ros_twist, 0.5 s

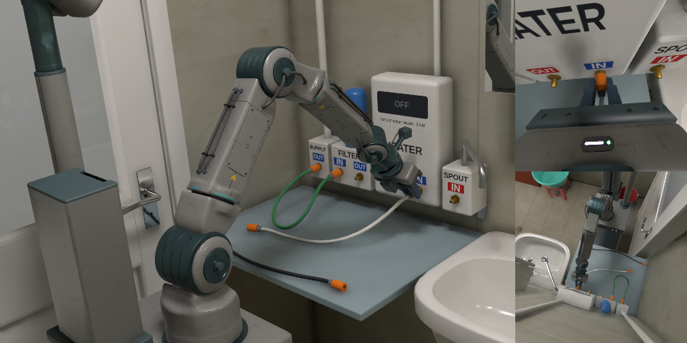R 727 -3 935, 67 0 -74, -1 -100 0, 20. Camera -555 -928 1558, 61 72 -33, 74 -67 -10

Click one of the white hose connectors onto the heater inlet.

twist: {linear: {x: -0.004, y: 0.002, z: 0.000}, angular: {x: -0.01, y: 0.00, z: 0.00}}
gripper: {position: 0.049}
